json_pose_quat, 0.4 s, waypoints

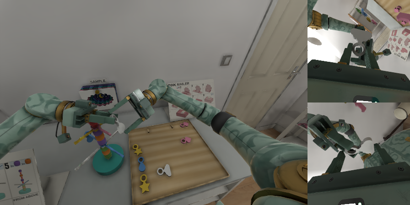R 428 -62 356, -33 92 -20, -51 -35 -79, 77. L 441 -42 365, -43 -87 -23, 86 -31 -41, 32. Base. Head -27 34. Camera 137 -41 616, 73 -38 -57, -46 -89 0
{"right": {"position": [0.428, -0.062, 0.356], "rotation": [0.558, -0.766, 0.113, 0.299], "gripper": 0.077}, "left": {"position": [0.441, -0.042, 0.365], "rotation": [0.205, 0.559, 0.550, -0.585], "gripper": 0.032}, "base": [0.000, 0.000, 0.000], "head": [-0.478, 0.600]}

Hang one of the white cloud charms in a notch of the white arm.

{"right": {"position": [0.433, -0.078, 0.357], "rotation": [0.556, -0.768, 0.113, 0.298], "gripper": 0.082}, "left": {"position": [0.436, -0.032, 0.354], "rotation": [0.213, 0.555, 0.568, -0.569], "gripper": 0.000}}
